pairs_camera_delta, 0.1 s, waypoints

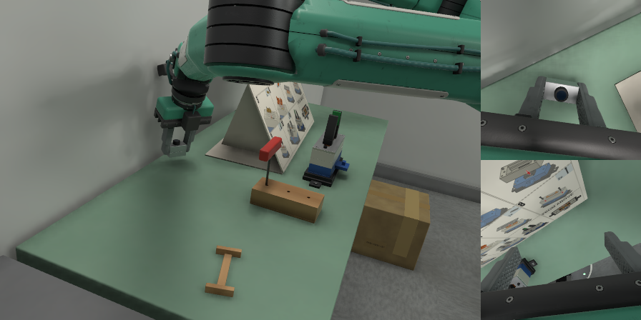R 216 -300 1186, -11 91 40, 67 -23 71, 110. L -142 -30 948, -27 75 60, 83 -13 54, 39. Camera 1217, 12 -91 -41

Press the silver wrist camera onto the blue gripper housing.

R: position x=+1 y=+0 z=-1 rotation rx=+0.2 ry=+0.0 rz=+0.1 | L: position x=-10 y=-12 z=-52 rotation rx=-0.2 ry=+0.0 rz=-0.1 grip=-39
